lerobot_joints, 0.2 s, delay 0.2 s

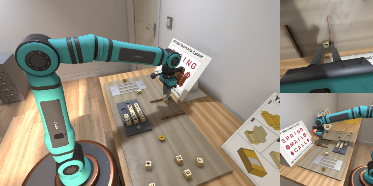R joints -19 2 105 0 73 2, 630 198 889, 0 0 -100, -29 96 0, 29. Camera 424 -503 1419, 6 81 -58, 100 -9 -2
{"j1.pos": -19.2, "j2.pos": 1.7, "j3.pos": 105.4, "j4.pos": 0.1, "j5.pos": 72.7, "j6.pos": 2.4, "grip.pos": 26}

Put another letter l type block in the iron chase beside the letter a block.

{"j1.pos": -19.1, "j2.pos": 2.2, "j3.pos": 107.4, "j4.pos": 0.1, "j5.pos": 70.2, "j6.pos": 1.9, "grip.pos": 26}
